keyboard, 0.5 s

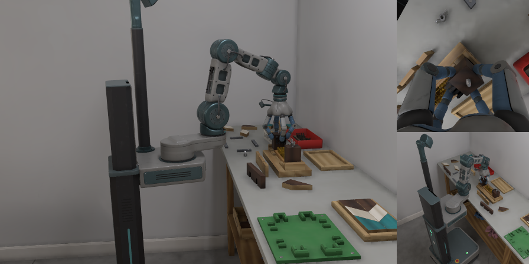R 351 439 1776, 0 100 0, 100 0 5, 49, tips 0 -34 157, 43 0 157, 0 33 157, -43 0 157. Base. Camera 1407, -1 22 97, 100 3 0

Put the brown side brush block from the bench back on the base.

> a1 r19 z27 thumb 0 -27 2 index 30 -1 3 middle 0 36 6 ring -29 -1 5
